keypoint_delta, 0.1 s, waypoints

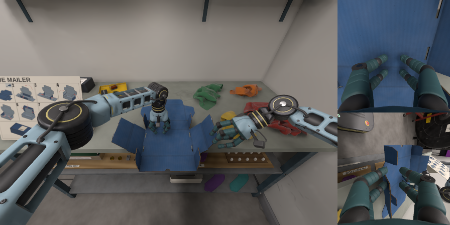R 183 392 301, -74 67 -1, -67 -74 -1, 23, tips 19 -20 131, 19 20 131, -19 19 131, -19 -22 132. L -46 492 443, 0 100 0, -100 0 -1, 24, tips 19 20 131, 19 -20 131, -19 -20 131, -19 21 131. Base. Camera 1329, 0 65 76, 100 0 0

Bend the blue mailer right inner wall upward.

R407472504502502499496495499t500500500i500501500m500500500r500504499 L500506500495500500504500500t500500501i500501500m500500500r500499500 B500500500
